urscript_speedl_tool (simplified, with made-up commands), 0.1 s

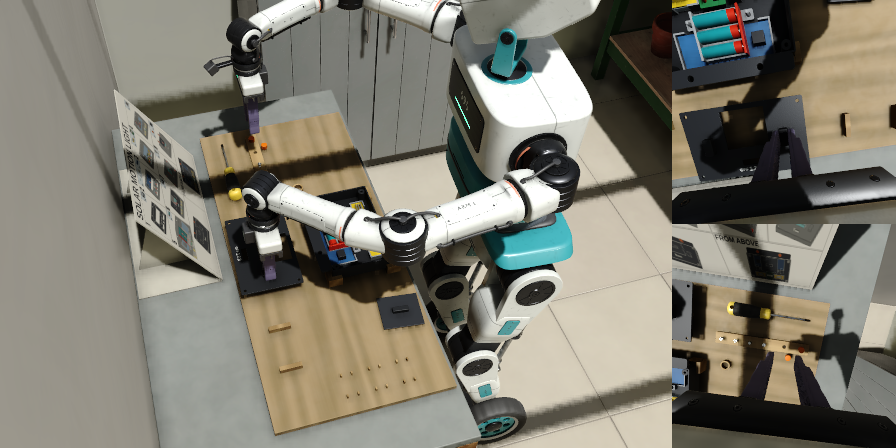R -200 1327 1448, 0 100 0, -28 0 96, 37. L -141 1396 1046, 0 100 -1, 26 -1 -97, 15. Base. Camera 2312, 0 76 65, 100 0 0

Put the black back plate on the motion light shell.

right: speedl(in_tool([0.000, 0.000, 0.000, 0.00, 0.00, 0.00]), a=5)
right: rq_move(181)
left: speedl(in_tool([0.066, -0.034, -0.113, -0.01, 0.00, -0.92]), a=5)
left: rq_move(255)
set_base([0.000, 0.000, 0.00])
